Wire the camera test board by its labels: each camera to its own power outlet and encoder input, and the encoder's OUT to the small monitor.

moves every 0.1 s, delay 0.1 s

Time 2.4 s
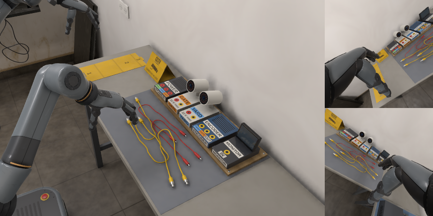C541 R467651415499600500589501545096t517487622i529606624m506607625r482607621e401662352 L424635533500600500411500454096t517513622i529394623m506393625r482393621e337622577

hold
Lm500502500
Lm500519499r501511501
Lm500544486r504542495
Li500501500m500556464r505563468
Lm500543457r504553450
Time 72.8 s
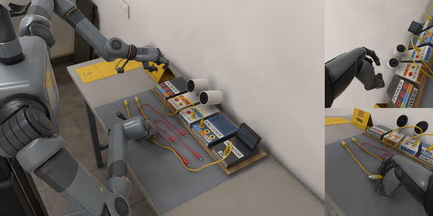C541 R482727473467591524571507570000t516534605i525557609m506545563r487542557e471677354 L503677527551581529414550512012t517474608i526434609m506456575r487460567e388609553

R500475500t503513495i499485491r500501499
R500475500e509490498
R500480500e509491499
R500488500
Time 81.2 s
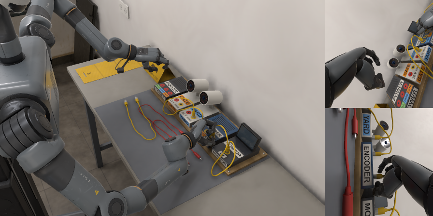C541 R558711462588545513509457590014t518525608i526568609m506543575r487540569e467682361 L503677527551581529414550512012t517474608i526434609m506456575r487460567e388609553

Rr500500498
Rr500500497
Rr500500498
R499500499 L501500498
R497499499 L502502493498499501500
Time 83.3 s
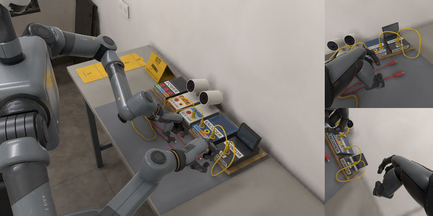C541 R545684406571570503548447570013t517526608i526566609m506544575r487540567e446656313 L521708452522593472421500439012t517474608i526434609m506456575r487460567e444657526

R506481450507509509500 L504515480
R505485464504507506500 L503511489
R504491477502505503500 L501507494
R502495489501503501500 L500504498499500500500
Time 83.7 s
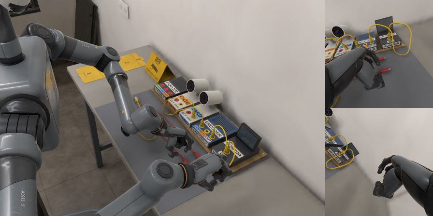C541 R548676381560580502566450556013t517526608i526566609m506544575r487540567e439640305 L524716440521592466424494436012t517474608i526434609m506456575r487460567e448662517

R501498496
L500500500
R500500500500500500500 L500500499
R500500500
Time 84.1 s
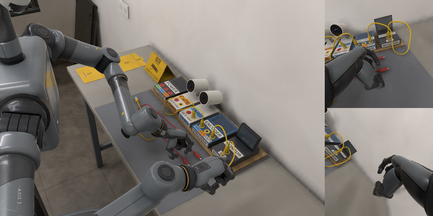C541 R548674378559581501568450554013t517526608i526566609m506544575r487540567e438638304 L524717440521591465424493436012t517474608i526434609m506456575r487460567e447663517

hold
hold
L502503501
L505507501500499500500
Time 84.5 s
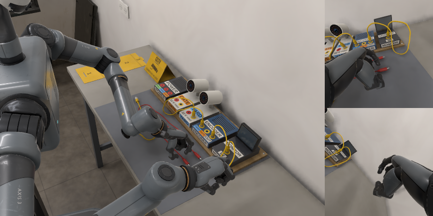C541 R548674378559581502568450554013t517526608i526566609m506544575r487540567e438638304 L524718439521591465424493436012t517474608i526434609m506456575r487460567e448663517

L507513501500498500500
L509516502500498500500
L507516502500498500500e502503494
L504515501e502502495
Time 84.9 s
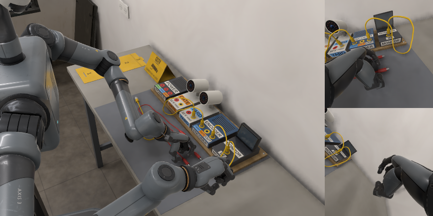C541 R548674378559581502568450554013t517526608i526566609m506544575r487540567e438638304 L527723440522591466425493434012t517474608i526434609m506456575r487460567e448665514

L502511501
L500507500
L500503500
hold
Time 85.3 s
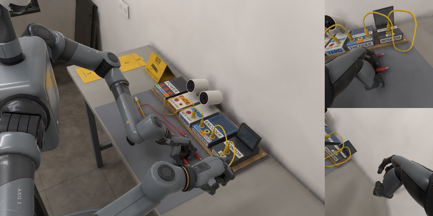C541 R548674378559581502568450554013t517526608i526566609m506544575r487540567e438638304 L528727440522591466426493433012t517474608i526434609m506456575r487460567e448665513

hold
Lt500498500i500503500
Lt500496500i499505500
hold
Li499505500
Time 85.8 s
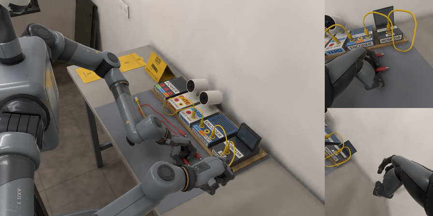C541 R548674378559581502568450554013t517526608i526566609m506544575r487540567e438638304 L528727440522591466426493433009t517472607i525437609m506456575r487460567e448665513

Lt500497500i500505500
Li500505499
Lt500497500i500505499
Li500505500
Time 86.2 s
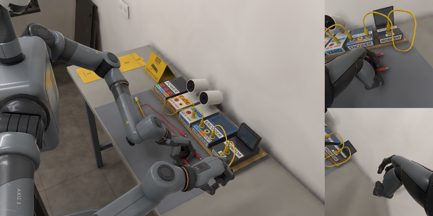C541 R548674378559581502568450554013t517526608i526566609m506544575r487540567e438638304 L528727440522591466426493433004t518470607i525442609m506456575r487460567e448665513

Lt500497500i500505500
Lt500499499i500501499
Lt501493497i500506496m500500498r500500498
Lt501487494i499510492m500500497r500500497
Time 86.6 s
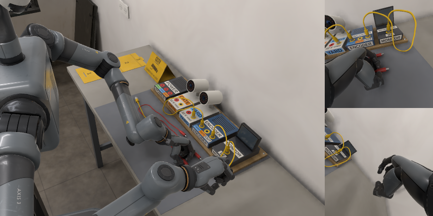C541 R548674378559581502568450554013t517526608i526566609m506544575r487540567e438638304 L528727440522591466426493433002t518469607i525445609m506456575r487460567e448665513

Lt501486494i499512492
Lt502485494i499513492m500500497r500500497
Lm500500497r500500497
Lm500500497r500500497
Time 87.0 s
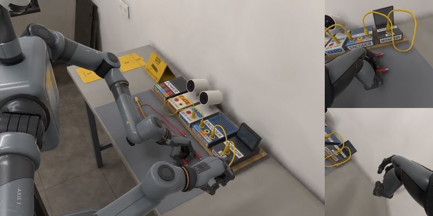C541 R548674378559581502568450554013t517526608i526566609m506544575r487540567e438638304 L528727440522591466426493433000t517467606i525447608m506456571r487460563e448665513

Lm500500497r500500497
hold
L500500501m500500497r500500497
L500497501
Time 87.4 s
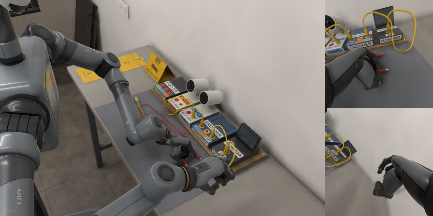C541 R548674378559581502568450554013t517526608i526566609m506544575r487540567e438638304 L528727440522591466426493433000t516467606i525447608m506456568r487460560e448665513

L500490501m500500497r500499498
L500482501t503490496i499509494m500500497
L500476502502501500500t503495498i500505497r500499499
L500473506505502500500m500499498r500499499e506486506
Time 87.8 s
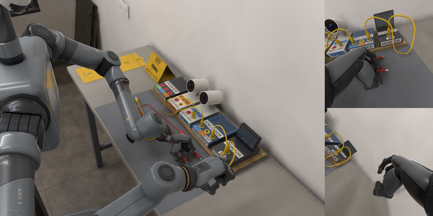C541 R548674378559581502568450554013t517526608i526566609m506544575r487540567e438638304 L528722440522591466426493433000t516466607i525447608m506456564r487459558e448664514

L500474512510503500500t503494498r500499499e508481508
L501476520516505500500r500499499
L502482528522507501500
L503486534526508502500
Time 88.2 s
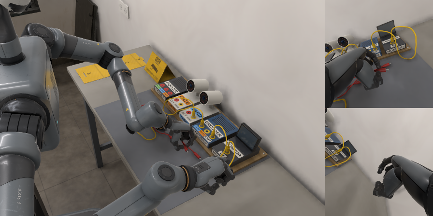C541 R548675378559581502568450554013t517526608i526566609m506544575r487540567e438638304 L528712447520596482422504438000t516467607i525446608m506455563r487458557e451657517

L502489537528509502500
L502490538530510502500e507476507
L502490538530510502500e507475506
L502490538530510502500e505477506
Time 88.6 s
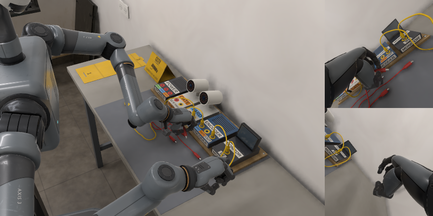C541 R548674378559581502568450554013t517526608i526566609m506544575r487540567e438638304 L528707465516596521414524455000t516467607i525446608m506455563r487458556e454648520

L502491537529509502500e503480506
L502491538529509501500e502481506
L502491537529509501500e501482506
L503492537527509502500e500484506
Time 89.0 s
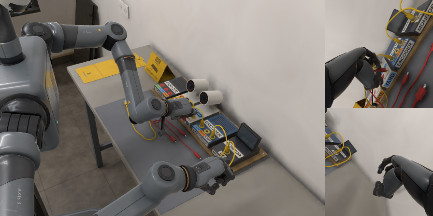C541 R548675378559581502568450554013t517526608i526566609m506544575r487540567e438638304 L529703480518583553409534478000t517467607i525446608m506455563r487458556e456639523

L506494535522507502500e498487507
L509497533517505501500e497489507
L510500527511504500500e497492506
L510502522506502500500e497496505
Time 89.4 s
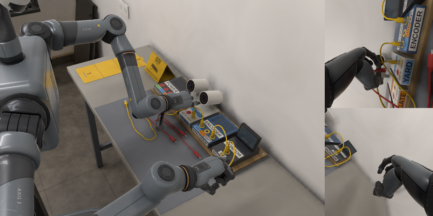C541 R548674378559581502568450554013t517526608i526566609m506544575r487540567e438638304 L531699496523561576406535500000t517467607i525446608m506455563r487458556e455633526

L508502515t502493498i500507497m500500501r500499500e498499503
L505502509e499499502
L503501504
L502500502
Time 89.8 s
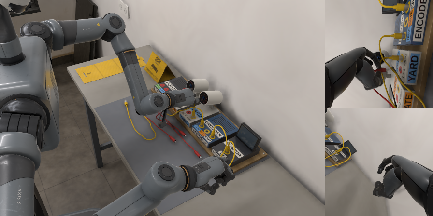C541 R548675378559581502568450554013t517526608i526566609m506544575r487540567e438638304 L534700503524557578406535503000t516467608i525447609m506455563r486457556e454632527

Lt502492497i500508496
hold
hold
hold
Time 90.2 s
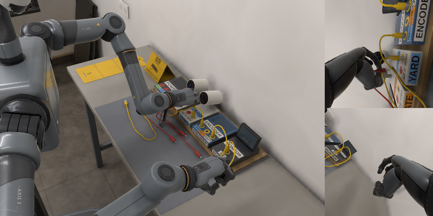C541 R548674378559581502568450554013t517526608i526566609m506544575r487540567e438638304 L535700503524557578406535503000t516467608i524447609m506455564r486457556e454631527

hold
hold
hold
hold
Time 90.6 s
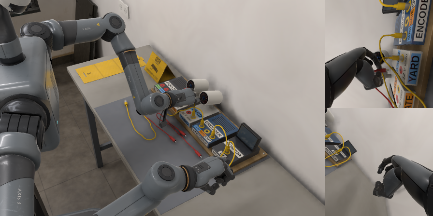C541 R548674378559581502568450554013t517526608i526566609m506544575r487540567e438638304 L535700503524557578406535503000t516467608i524447609m506455564r486457556e454631527

hold
hold
hold
hold
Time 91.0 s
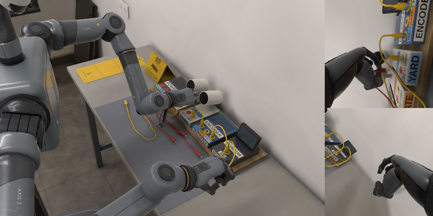C541 R548674378559581502568450554013t517526608i526566609m506544575r487540567e438638304 L535700503524557578406535503000t516467608i524447609m506455564r486457556e454631527

hold
hold
hold
hold
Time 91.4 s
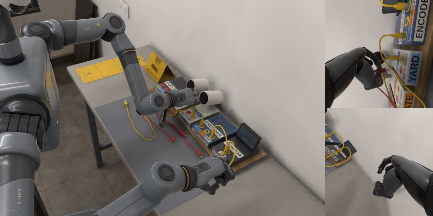C541 R548674378559581502568450554013t517526608i526566609m506544575r487540567e438638304 L535700503524557578406535503000t516467608i524447609m506455564r486457556e454631527

hold
hold
hold
hold
